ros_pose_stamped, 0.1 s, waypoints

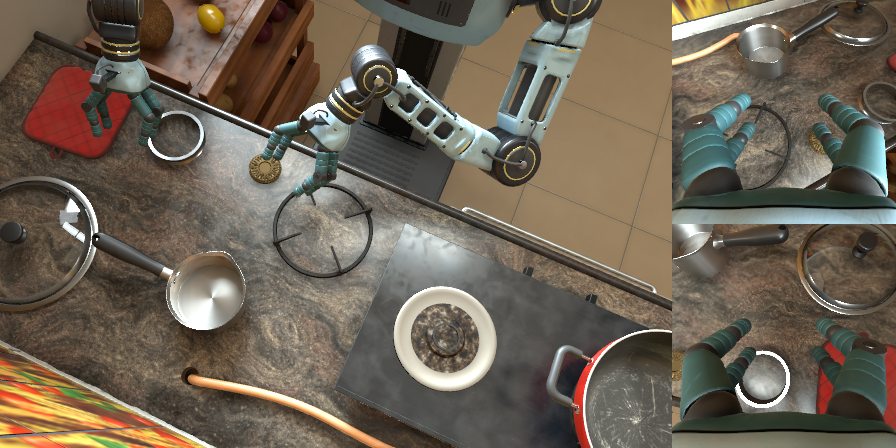R 533 -381 138, 60 13 -79, 21 -98 0, 66, tips 18 -42 131, 19 41 131, -19 41 131, -19 -41 131. L 486 -77 156, 71 -34 -61, -43 -90 0, 69, tips 19 43 131, 19 -42 131, -19 -42 131, -19 42 131. Camera 832 128 1041, -31 -10 -94, -41 91 4
right_pose: {position: {x: 0.5326, y: -0.3807, z: 0.1385}, orientation: {x: -0.939, y: -0.100, z: -0.326, w: 0.036}}
right_gripper: {position: 0.0664}
right_thumb: {thumb_x: 0.0184, thumb_y: -0.0415, thumb_z: 0.1305}
right_index: {index_x: 0.0186, index_y: 0.0410, index_z: 0.1308}
right_middle: {middle_x: -0.0186, middle_y: 0.0412, middle_z: 0.1310}
right_ring: {ring_x: -0.0186, ring_y: -0.0413, ring_z: 0.1310}
left_pose: {position: {x: 0.4861, y: -0.0767, z: 0.1564}, orientation: {x: 0.876, y: -0.200, z: 0.429, w: 0.098}}
left_gripper: {position: 0.0692}
left_thumb: {thumb_x: 0.0186, thumb_y: 0.0430, thumb_z: 0.1313}
left_index: {index_x: 0.0186, index_y: -0.0425, index_z: 0.1314}
left_middle: {middle_x: -0.0186, middle_y: -0.0425, middle_z: 0.1314}
left_ring: {ring_x: -0.0186, ring_y: 0.0424, ring_z: 0.1314}

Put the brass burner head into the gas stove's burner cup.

right_pose: {position: {x: 0.5355, y: -0.3869, z: 0.1409}, orientation: {x: -0.938, y: -0.100, z: -0.329, w: 0.034}}
right_gripper: {position: 0.0660}
right_thumb: {thumb_x: 0.0188, thumb_y: -0.0422, thumb_z: 0.1305}
right_index: {index_x: 0.0186, index_y: 0.0407, index_z: 0.1308}
right_middle: {middle_x: -0.0186, middle_y: 0.0410, middle_z: 0.1310}
right_ring: {ring_x: -0.0186, ring_y: -0.0411, ring_z: 0.1310}
left_pose: {position: {x: 0.4701, y: -0.1087, z: 0.1259}, orientation: {x: 0.896, y: -0.198, z: 0.388, w: 0.087}}
left_gripper: {position: 0.0696}
left_thumb: {thumb_x: 0.0186, thumb_y: 0.0432, thumb_z: 0.1313}
left_index: {index_x: 0.0186, index_y: -0.0428, index_z: 0.1316}
left_middle: {middle_x: -0.0186, middle_y: -0.0428, middle_z: 0.1316}
left_ring: {ring_x: -0.0186, ring_y: 0.0427, ring_z: 0.1316}
